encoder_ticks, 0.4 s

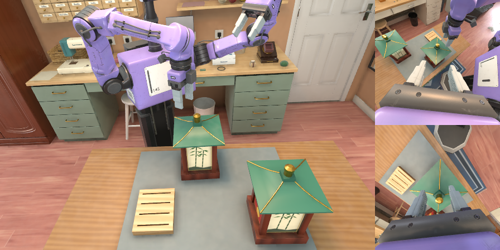R joints 161 8 35 90 134 96 159, 441 -85 313, 0 0 -100, -46 89 0, 56. L joints 115 46 117 79 88 120 -66, 451 158 489, 12 -70 -71, -99 -17 0, 56. Torso joints 741. Base. Camera 1050 -403 733, -70 37 -61, 51 86 -7
3884,2142,2447,3069,3571,3143,3854,56,3351,2572,3379,2947,3050,3416,1302,56,741,0,0,2048

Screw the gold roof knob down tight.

3956,2304,2531,3229,3462,3195,3748,56,3352,2571,3378,2945,3050,3417,1302,56,740,0,0,2048
